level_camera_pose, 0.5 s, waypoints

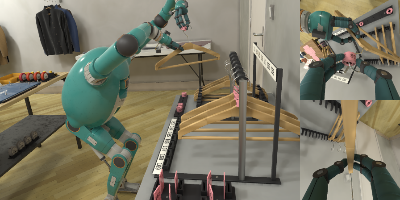R 147 240 1497, 75 56 34, -40 -2 92, 6, tips 0 -11 144, 12 12 146, -12 12 146. L 178 121 1518, 2 84 -55, 63 42 66, 24, tips 0 21 145, 12 -21 146, -12 -21 146. Base. Camera 547, -3 33 94, 99 10 0
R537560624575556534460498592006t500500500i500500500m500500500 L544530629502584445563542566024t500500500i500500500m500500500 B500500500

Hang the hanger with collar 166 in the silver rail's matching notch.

R537560624575557534460498592000t500524487i500480491m500479490 L543534629547579461576487564010t500487495i500513496m500509497
